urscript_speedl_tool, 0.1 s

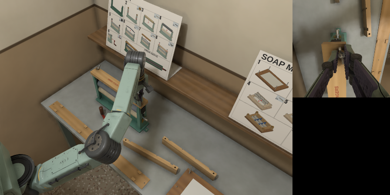R -49 871 752, 1 100 1, -69 1 -73, 12. Base. Camera 1911, -1 75 66, 100 2 0

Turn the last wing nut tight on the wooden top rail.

speedl(in_tool([0.000, 0.000, 0.000, 0.00, 0.00, 0.00]), a=5)
rq_move(163)
set_base([0.000, 0.000, 0.00])
